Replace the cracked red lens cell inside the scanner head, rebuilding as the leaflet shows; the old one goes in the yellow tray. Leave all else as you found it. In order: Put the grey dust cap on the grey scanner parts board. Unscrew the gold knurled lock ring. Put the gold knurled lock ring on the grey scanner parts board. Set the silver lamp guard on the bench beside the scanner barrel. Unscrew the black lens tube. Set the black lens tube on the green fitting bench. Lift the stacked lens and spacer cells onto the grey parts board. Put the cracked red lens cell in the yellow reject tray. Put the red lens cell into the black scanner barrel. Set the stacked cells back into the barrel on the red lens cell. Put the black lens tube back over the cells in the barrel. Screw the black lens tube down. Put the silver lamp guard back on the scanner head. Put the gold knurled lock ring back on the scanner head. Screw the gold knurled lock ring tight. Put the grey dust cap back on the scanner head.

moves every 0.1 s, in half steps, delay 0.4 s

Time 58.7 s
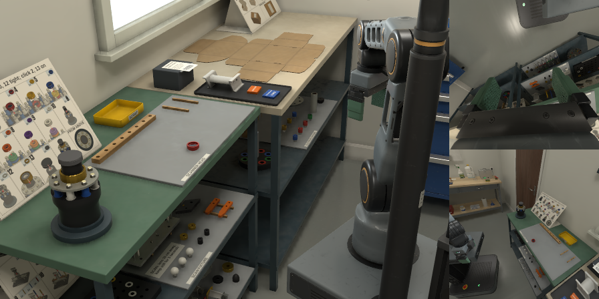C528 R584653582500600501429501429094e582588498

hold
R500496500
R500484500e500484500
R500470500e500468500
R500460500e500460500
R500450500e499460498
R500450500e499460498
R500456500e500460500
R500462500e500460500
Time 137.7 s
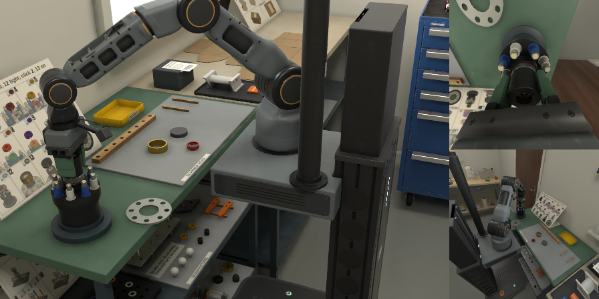C528 R407663534499600500493500400046e479580565

R500500500500390500500
R500500500500392500500
R500500500500392500500
R500500500500390500500
R500500500500390500500
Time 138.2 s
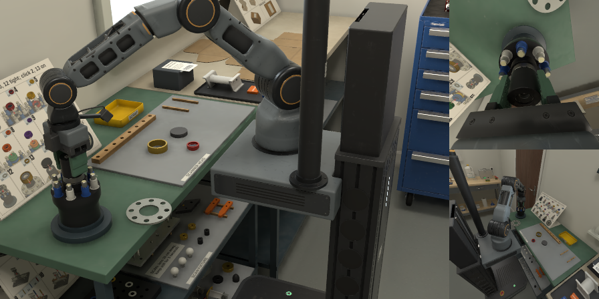C528 R406662534499600500583501444046e479580565

R500500500500390500500
R500500500500392500500
R500500500500392500500
R500500500500390500500
R500500500500390500500
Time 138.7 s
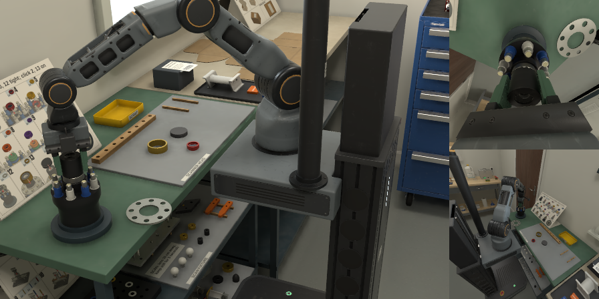C528 R406662534499600500590501543046e479580565

R500500500500398500510
R500500500500438500500
R500500500500478500500
hold
hold
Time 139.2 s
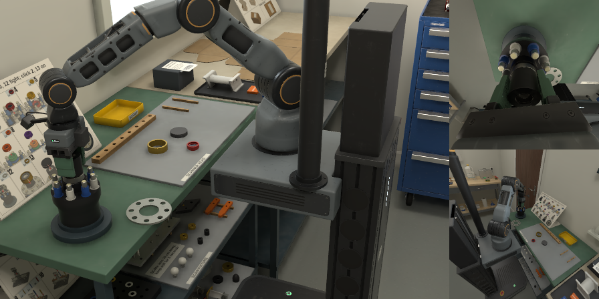C528 R406662534499600500509500600046e479580565

hold
R500500500500508500500
R500500500500544500500
R500500500500582502500
R500500500500600502500
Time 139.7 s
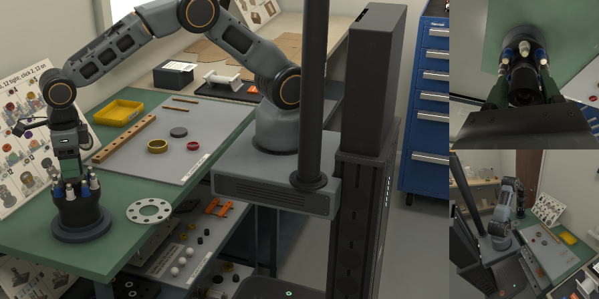C528 R406662534499600500480500598056e479581565

R500498500500604500500
R500500502500604500500
R500500502500602500500
R500500500498602500500
R500500500498604500500
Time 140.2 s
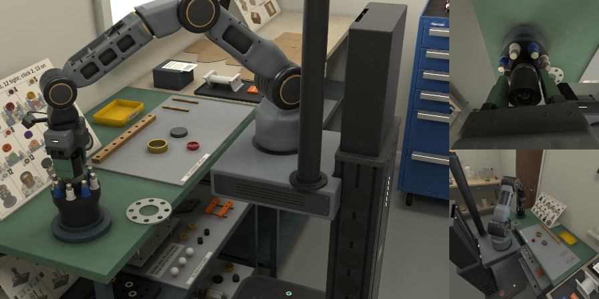C528 R406662534498600500532500595056e479580565

R500500500500604500500
R500498500500602500500
R500500500500602500500
R500500500500604500500
R500500500500602500500
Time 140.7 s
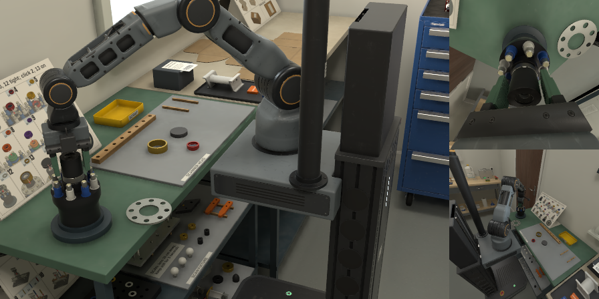C528 R406663534499600500597501526056e479580565

R502500500500602500500
R500500500498604500500
R500500500498604500500
R500500502500602500500
R500500502500602500500
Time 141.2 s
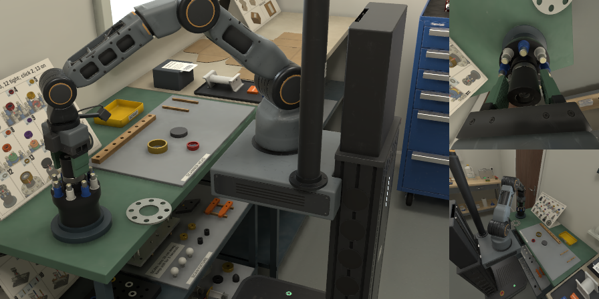C528 R406662534499600500575501434056e479580565

R500500500500602500500
R500500500500602500500
R500500500500604500500
R500498500498596500500
R500498500498560500500
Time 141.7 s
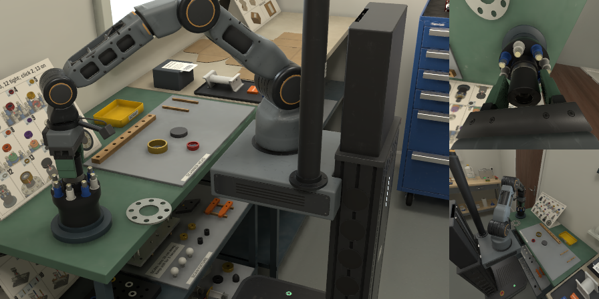C528 R406662534499600500486500401056e479580565

hold
hold
R500500500500500500476
hold
hold
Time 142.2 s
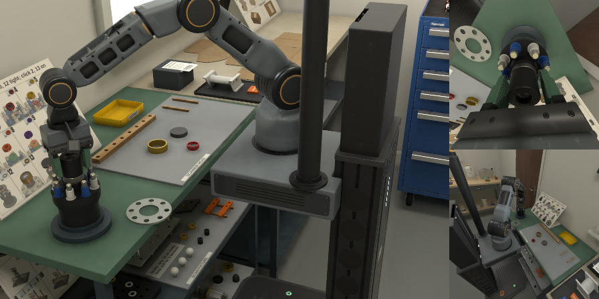C528 R406662534499600500417499445056e479580565

hold
hold
hold
hold
hold
R500500500500456500500
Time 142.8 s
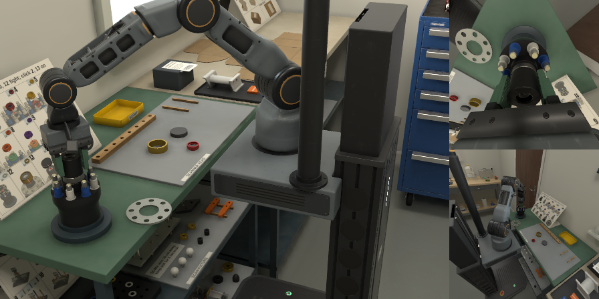C528 R406662534499600500416499446046e479580565

R500500500500412500500
R500500500500398500500
R500500500500396500500
R500498500500396500500
R500498500500398500500
R500498500500398500500
R500498500500396500500
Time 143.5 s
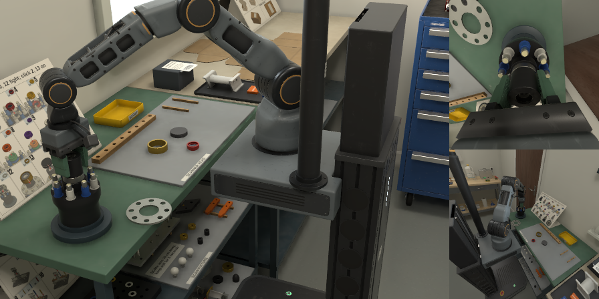C528 R406662534499600500454499411046e479580565

R500498500500396502500
R500498500500398502500
R500498500500398500500
R500498500500396500500
R500496500500396500500
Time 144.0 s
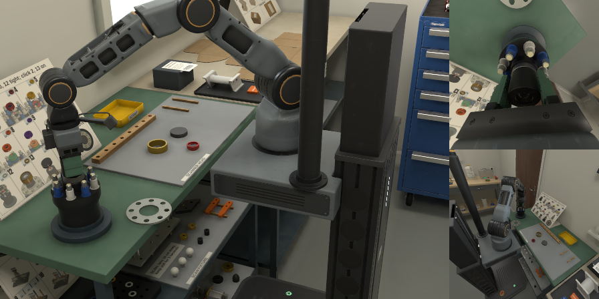C528 R406662534499600500549500413046e479580565

R500496500500398502500
R500496500500398502500
R500496500500396500500
R500496500500396500500
R500496500500396500500
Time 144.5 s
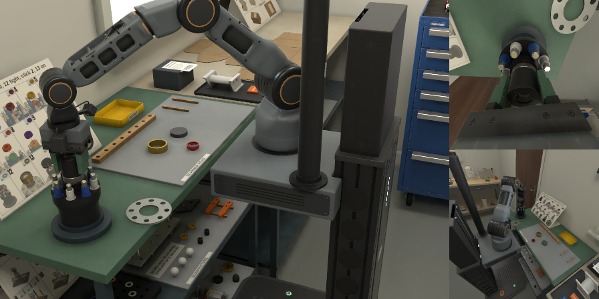C528 R406662534499600500600501493046e479580565

R500496500500398500500
R500494500500398500500
R500494500500396500500
R500494500500404500500
R500500500500442500500
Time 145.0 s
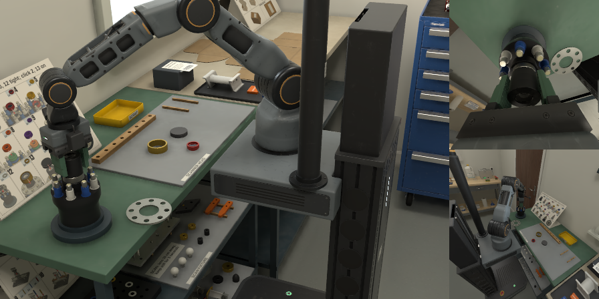C528 R406662534499600500561501579046e479580565

R500500500500480500500
hold
hold
R500474502
R500450500
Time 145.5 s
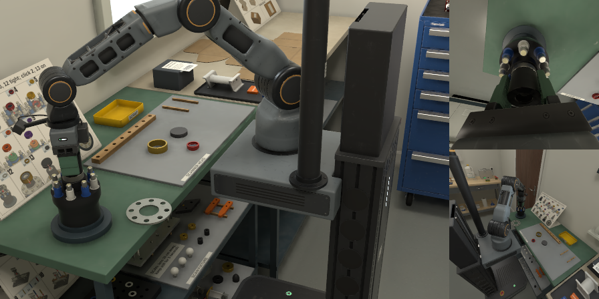C528 R406662534499600500482500598046e479580565

R502436500
R502434500
R500434500
R501436504
R503442514500508500500
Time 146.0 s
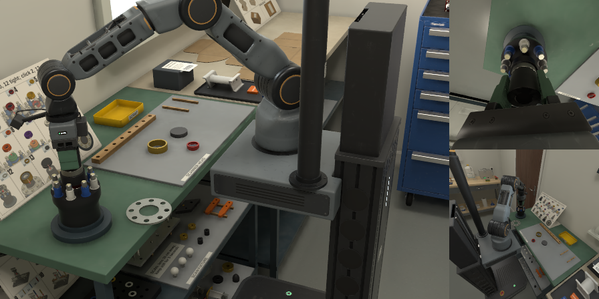C528 R406656534499600500481500598046e480579566

R508452529500518500500
R514474554500528500500
R521500575500536500500
R522526585500544500500
R522544585500548500500
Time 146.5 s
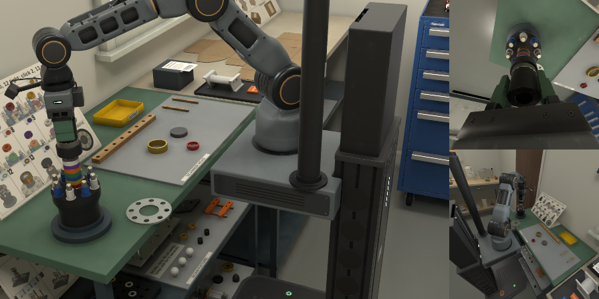C528 R407639535499600500483500599046e484575568

R521560577500550498500
R520568572500552498500
R516576564502554500500
R514582554502554500500
R513590544500550500500
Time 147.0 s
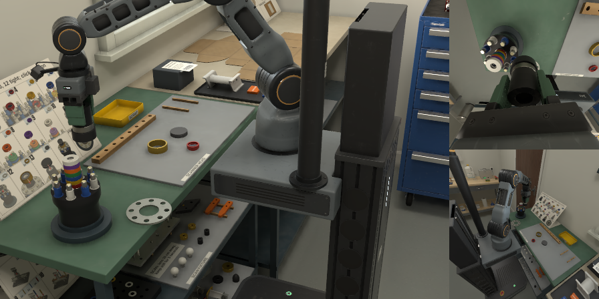C528 R412641555499600500519500598046e491568577

R511594537500548500500
R507596527500546500500
R505594517500542500500
R504584509502530500500
R501568504502516500500
